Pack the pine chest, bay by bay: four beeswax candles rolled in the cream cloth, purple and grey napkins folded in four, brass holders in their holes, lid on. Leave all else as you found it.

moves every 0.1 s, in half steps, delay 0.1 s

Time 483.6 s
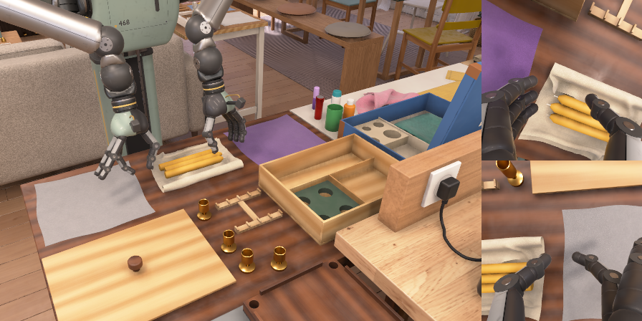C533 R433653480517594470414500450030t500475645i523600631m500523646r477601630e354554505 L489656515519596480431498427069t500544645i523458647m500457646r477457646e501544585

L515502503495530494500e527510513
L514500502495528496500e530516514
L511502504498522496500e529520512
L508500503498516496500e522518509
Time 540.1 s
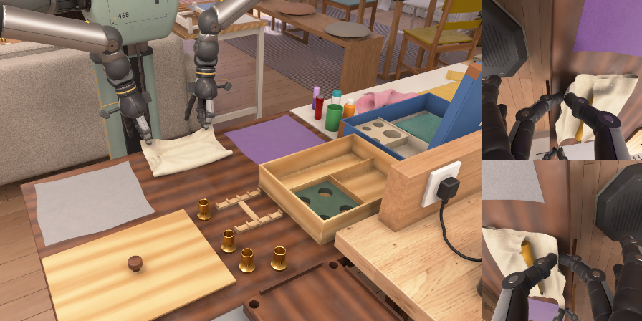C533 R427663531524597493451519585000t500485645i523585642m500501646r477583642e352565503 L470663557494597475549481415000t500513644i523413640m500496646r477413641e530557606

R505480488509500504500r500498501 L506478490509500504500i500505503
R508480489507498505500e500482500 L508480489509500504500i500504502r500503502
R507482487507500505500i500499500e510482502 L508482489507500505500r500503501
R507482487507500505500 L510482488507500505500
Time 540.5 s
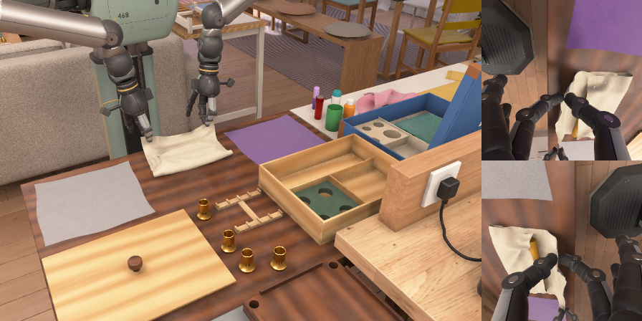C533 R429659529521598499450511586000t500485645i523582644m500501646r477581644e351562503 L472659554491598482550489414000t500513644i523418643m500496647r477418643e530554607

R509482487506500504500i500499500 L509482487506500504500
R508484485506500504500 L508484485505500502500
R507484483 L508484485506500504500
R508486485504500503500 L509486487506500504500
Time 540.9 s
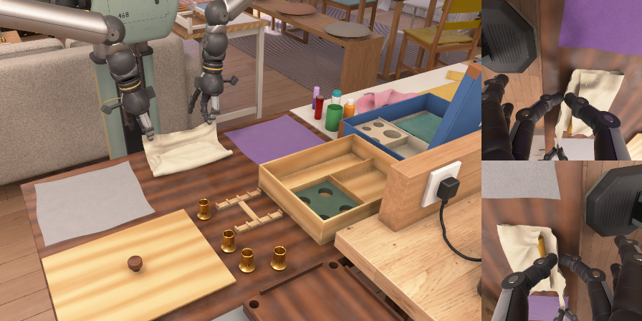C533 R430656525518598504450505586000t500485645i523580644m500501646r477581644e352559503 L474656551488598487550494414000t500513644i523419643m500496647r477420644e530552608

R511488486506500504500 L511486486505500504500
R512488483506500504500 L512488483505500504500
R511490481506500504500 L512490483505500502500
R511490481505500504500 L511490481505500502500
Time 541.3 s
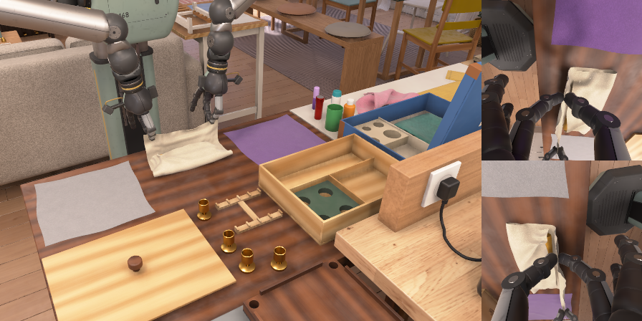C533 R433653521515598509450500587000t500485645i523580644m500501646r477581644e353558503 L476653547485598491550500414000t500513644i523419643m500496647r477420644e529552607

R512492483504500503500 L511490481506500504500
R512492483505500502500 L511492481506500504500
R511496481506500504500 L511496481506500504500
R512498480507500505500 L511498481506500504500m500509496
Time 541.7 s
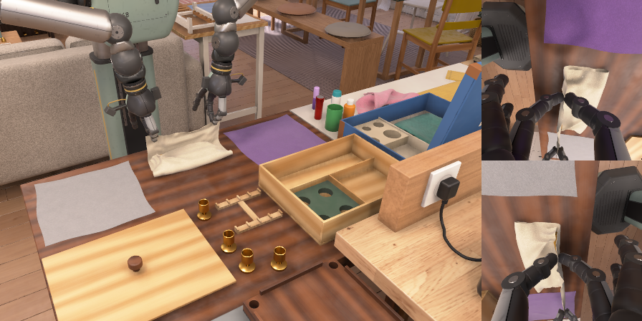C533 R435652517513598513450495586000t500485645i523580644m500501646r477581644e356557503 L478651543483598495550505414000t500513644i523419643m500496647r477420644e528551605

R512500480507500505500 L513500482506500504500
R511500481506500504500 L513500482506500504500
R511500481506500504500 L511502481506500504500
R511502481507500505500e532496502 L511502481507500505500e478500475
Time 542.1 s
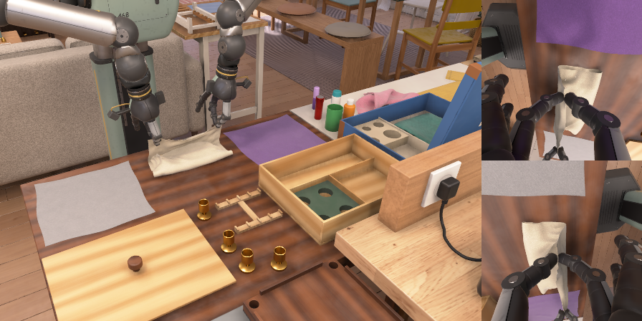C533 R438652513510598518450489586000t500485645i523580644m500501646r477581644e360557503 L481652538480598501550511414000t500513644i523419643m500496647r477420644e525552601

R511504481507500505500e535490502 L512504483507500505500e479500477
R512504480506500504500e533494503 L511502481506500504500e481506476
R512504483506500504500 L512504483506500504500
R510506484506500504500 L510508484506500504500
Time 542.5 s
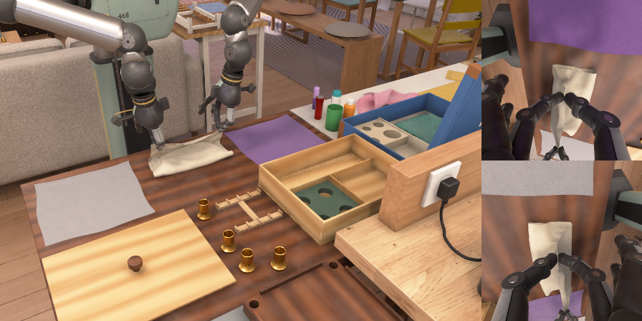C533 R440653508506597524451482585000t500485645i523580644m500501646r477581644e366556504 L484653534476597506549518415000t500513644i523419643m500496647r477420644e521552597

R510508484505500502500 L510510484506500504500
R510510484504500503500 L510510484505500502500
R510512484505500504500 L510512484505500502500
R509512487506500504500 L509512487506500504500t500495498
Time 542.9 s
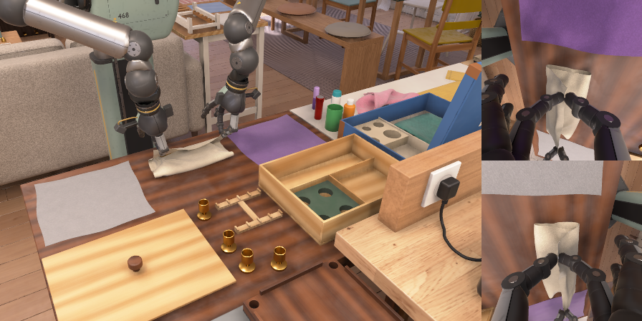C533 R442655504504596528451477584000t500485645i523580644m500501646r477581644e372557504 L486655530474596511549523416000t500513644i523419643m500496647r477420644e517554592

R509514487506500504500 L508514489506500504500
R507516487505500504500 L508516489506500504500
R506516490505500504500 L508516489504500503500
R505512493504500503500 L504514491504500503500
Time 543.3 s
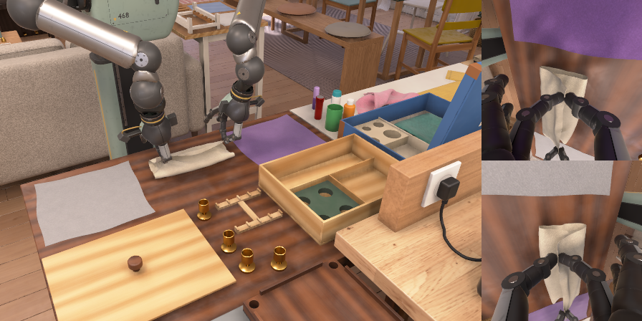C533 R444659501501594533452472583000t500485644i523580644m500501646r477581644e379560505 L488659527471594516548529417000t500513644i523419643m500496647r477420644e512558586

R504510495503500501500 L502510495
R501508497 L501506497
R500504500 L500504500500500500500
R501500502500500500500
